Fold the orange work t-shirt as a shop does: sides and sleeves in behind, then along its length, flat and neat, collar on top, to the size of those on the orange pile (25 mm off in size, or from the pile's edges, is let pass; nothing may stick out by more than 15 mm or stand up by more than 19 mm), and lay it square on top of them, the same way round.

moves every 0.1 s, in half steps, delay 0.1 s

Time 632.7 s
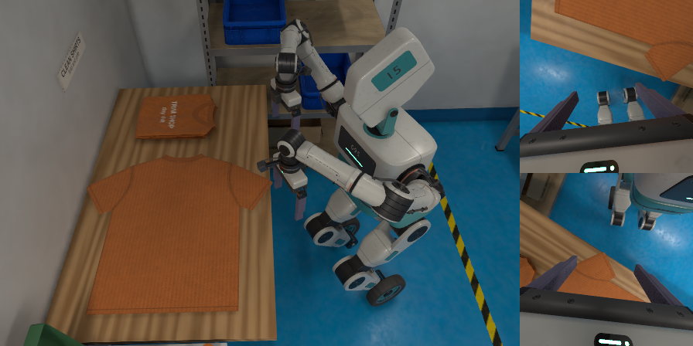C550 R516755517500600500543500410128e527706589 L516768445500600500457500590128e578713404

hold
R489500510500502500500
R474498525499504503500
R460496538500508504500
R450496545500510504500
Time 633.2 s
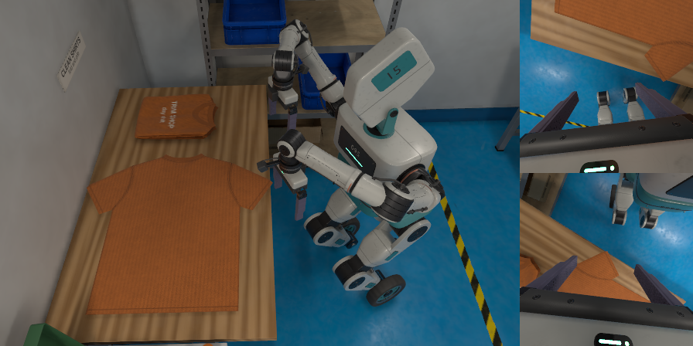C550 R512754521499600499541500409128e527708591 L516768445500600500457500590128e578713404

R446496549500510504500
R441498554501510506500e509518529
R437496558501510506500e522506527
R431494561499512507500e525502526
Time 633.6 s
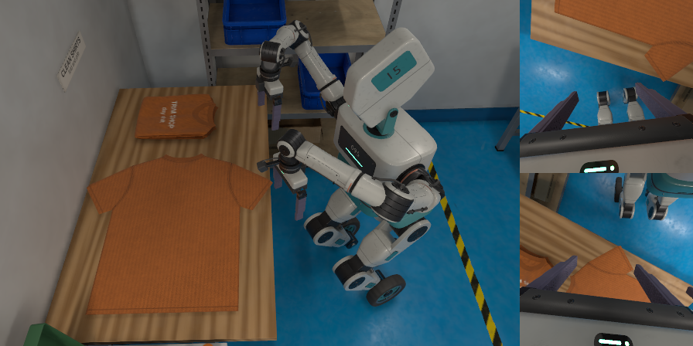C550 R499754533495600500534501406128e528713598 L516768445500600500457500590128e578713404

R428494564500514509500e522500523
R426494568502514508500e511508519
R425494570502514508500e509506514
R421496572500514509500e509504509
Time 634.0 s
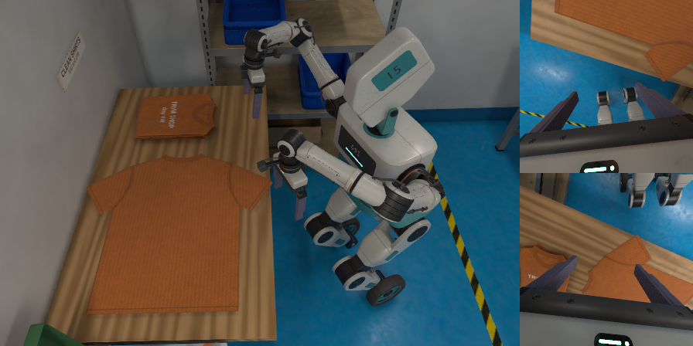C550 R484752547490600500524502403128e532714603 L516768445500600500457500590128e578713404

R421494572500514509500
R421494572502514508500
R420494570502514508500
R422494569500514509500
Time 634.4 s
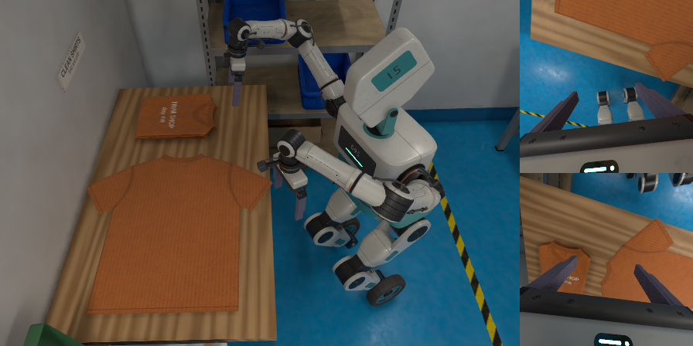C550 R466751564485599501513503401128e532715604 L516768445500600500457500590128e578713404

R426494568500514509500
R427494565502514508500
R429494561502512508500
R432494558502512508500
